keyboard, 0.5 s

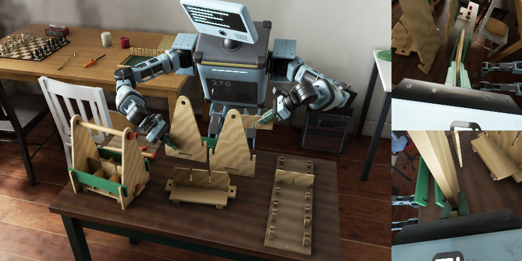R -110 939 1281, 76 60 -25, -31 0 -95, 9. L 246 806 1262, -75 65 13, 18 0 98, 6. Base. Camera 1010, -1 56 83, 100 2 0

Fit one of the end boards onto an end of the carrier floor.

R> d1 r23 w10 e19 x9 L> a41 r11 s1 q19 x6
